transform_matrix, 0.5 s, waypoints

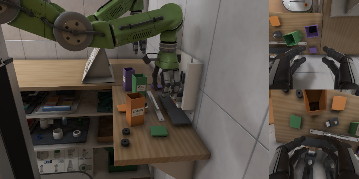R 542 -62 125, 1 1 -100, -21 98 0, 45, tips 18 -30 147, 18 30 147, -18 30 147, -18 -30 147. L 488 254 214, 10 0 -99, 1 100 0, 46, tips 18 31 147, 18 -31 147, -18 -31 147, -18 31 147. Base. Camera 344 -684 404, 12 91 -40, 99 -12 2
right matrix: -0.977 -0.212 0.013 0.542 -0.212 0.977 0.005 -0.062 -0.013 0.003 -1.000 0.125; gripper: 0.045; thumb: 0.018 -0.030 0.147; index: 0.018 0.030 0.147; middle: -0.018 0.030 0.147; ring: -0.018 -0.030 0.147
left matrix: -0.994 0.013 0.104 0.488 0.013 1.000 -0.001 0.254 -0.104 0.001 -0.995 0.214; gripper: 0.046; thumb: 0.018 0.031 0.147; index: 0.018 -0.031 0.147; middle: -0.018 -0.031 0.147; ring: -0.018 0.031 0.147
base: 0.000 0.000 0.000

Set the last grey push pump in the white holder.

right matrix: -0.455 -0.891 0.011 0.497 -0.890 0.455 0.019 -0.025 -0.022 -0.001 -1.000 0.103; gripper: 0.046; index: 0.018 0.031 0.147; middle: -0.018 0.030 0.146; ring: -0.018 -0.031 0.146
left matrix: -0.994 0.013 0.106 0.488 0.013 1.000 0.001 0.254 -0.106 0.002 -0.994 0.214; gripper: 0.047
